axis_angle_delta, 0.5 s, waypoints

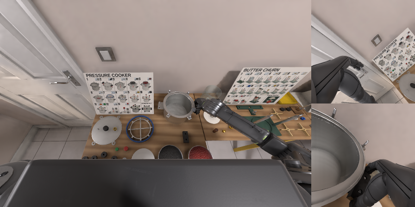R 456 -268 102, 1 0 -100, 99 -12 1, 66, tips 12 0 105, 19 79 106, 5 79 105, -8 36 47, -18 35 43. L 302 443 544, 0 0 -100, -100 0 0, 81, tips 13 11 103, 20 -89 104, 5 -90 105, -9 -33 56, -18 -32 51. Base. Head 0 58. Camera 118 2 695, 53 0 -85, 0 -100 0

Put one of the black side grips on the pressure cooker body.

right position: 0.0 0.0 0.2; rotation: 0.16 0.98 -0.11 0.6; gripper: 7.2; thumb: 0.0 -0.4 0.0; index: 0.0 0.2 0.0; middle: 0.0 0.2 0.0; ring: 0.0 0.0 0.0; little: 0.0 0.0 0.0
left position: 0.2 -0.1 0.0; rotation: -0.17 0.98 -0.04 0.1; thumb: 0.0 0.0 0.0; index: 0.0 0.0 0.0; middle: 0.0 0.0 0.0; ring: 0.0 0.0 0.0; little: 0.0 0.0 0.0
base: 0.0 0.0 0.0
